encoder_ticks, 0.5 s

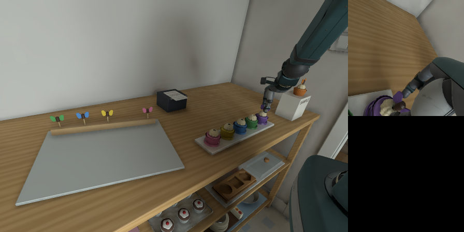R joints 79 36 106 0 0, 188 -578 905, 0 0 -100, 19 -98 0, 17, tips 16 24 124, 15 69 125, 7 43 69. Torso joints 636. Base. Camera 268 265 1213, 36 -81 -47, -90 -44 7
2947,2463,3254,2053,2049,17,16,24,124,15,69,125,7,43,69,636,0,0,2048

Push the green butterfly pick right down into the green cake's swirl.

2963,2484,3198,2088,2048,16,16,25,124,15,68,125,7,43,74,636,0,0,2048
